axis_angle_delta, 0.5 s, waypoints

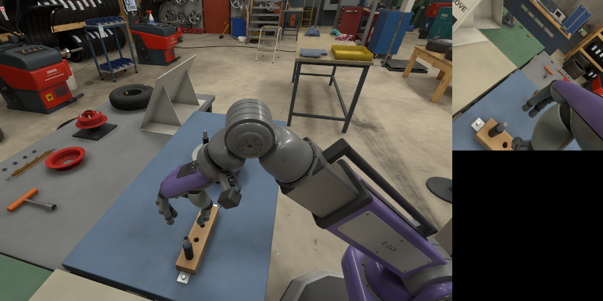R 572 107 133, 0 0 -100, 100 4 0, 42, tips 15 19 122, 24 77 123, 6 76 123, -8 31 78, -18 32 70. Camera 441 361 492, 16 -79 -59, -98 -19 -1

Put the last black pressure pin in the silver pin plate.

position: -0.2 1.8 -1.6; rotation: 0.94 0.05 0.34 0.4; gripper: 4.2; thumb: 0.0 0.1 0.0; index: 0.0 0.0 0.0; middle: 0.0 0.0 -0.1; ring: 0.0 0.0 0.0; little: 0.0 0.0 0.1
